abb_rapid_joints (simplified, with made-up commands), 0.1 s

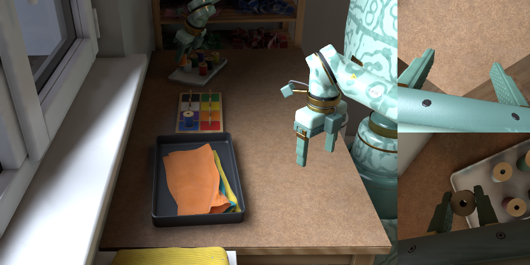R joints 89 48 -124 76 -133 58 -98, 554 -444 94, 30 -33 -90, -74 -67 -1, 29. L joints 29 46 -42 120 98 -129 31, 359 243 127, -1 1 -100, -92 -40 1, 80. Torso joints 394. Base. Camera 761 990 715, -15 -83 -54, -98 20 -3
T_ROB_R: MoveAbsJ [89.1,47.6,-124.2,75.9,-133.2,58.2,-98.3], v10, fine, tool0;
T_ROB_R: g_MoveTo 29.4;
T_ROB_L: MoveAbsJ [29.4,45.8,-42.3,120.3,97.7,-128.7,31.3], v10, fine, tool0;
T_ROB_L: g_MoveTo 79.9;
Set_torso [393.8];
Set_base [0.0,0.0,0.0];

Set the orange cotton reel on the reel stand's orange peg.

T_ROB_R: MoveAbsJ [91.0,47.4,-125.0,81.4,-136.2,59.9,-97.2], v300, fine, tool0;
T_ROB_R: g_MoveTo 24.6;
Set_base [0.0,-0.2,0.0];
